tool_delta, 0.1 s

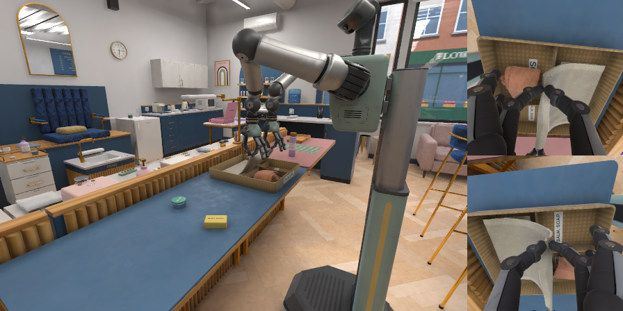R 208 296 1262, -2 100 0, 84 1 -54, 1, tips 0 -6 145, 23 78 145, 0 13 146, -23 78 145. L 84 285 1072, -1 100 0, -84 -1 54, 0, tips 0 8 146, 23 -77 145, 0 -9 148, -23 -77 145. Base. Camera 437, 0 27 96, 100 0 0

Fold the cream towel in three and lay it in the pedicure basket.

R501491505499500500499t500514493i500500500m500478490r500500500 L500510507501500501500t500483491i500500500m500526486r500499500 B500500500
